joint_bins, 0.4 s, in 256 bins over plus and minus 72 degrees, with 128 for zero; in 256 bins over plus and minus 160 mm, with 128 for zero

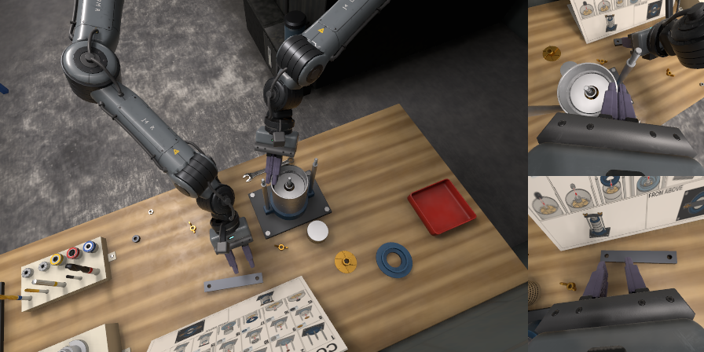R joints 80 27 -114 60 -29 -18 -56, 746 -247 56, 64 -2 -77, -3 -100 0, 33. L joints 86 11 -101 85 -44 -26 -60, 598 -99 171, 52 -38 -76, -58 -82 0, 5. Torso joints 458. Base. Camera 884 -183 821, -42 9 -90, 36 93 -7

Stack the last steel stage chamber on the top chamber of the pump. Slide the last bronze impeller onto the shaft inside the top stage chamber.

128 128 128 128 128 128 128 89 128 128 128 128 128 128 128 44 128 128 128 128
